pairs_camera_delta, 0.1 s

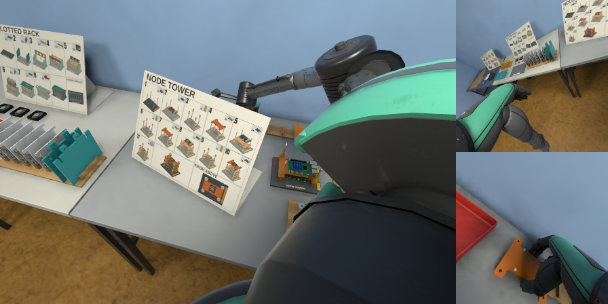R 62 -129 885, -2 65 76, 25 -73 63, 53, tips 15 12 124, 24 80 125, 6 79 125, -9 40 59, -21 39 53. L -529 247 135, -3 67 74, 30 71 -64, 96, tips 15 12 123, 21 -106 124, 4 -106 125, -13 -107 122, -28 -104 102. Base. Head -46 46. Camera 595, 3 -67 -74

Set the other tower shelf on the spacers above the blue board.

R: position x=+0 y=-3 z=-3 grip=-15 thumb thumb_x=+1 thumb_y=+9 thumb_z=-1 index index_x=-1 index_y=-5 index_z=-1 middle middle_x=+0 middle_y=-5 middle_z=-1 ring ring_x=+0 ring_y=+1 ring_z=-2 little little_x=+0 little_y=+1 little_z=-1 | L: position x=+0 y=+0 z=+0 | base forward=+0 left=+0 turn_left=+0.0
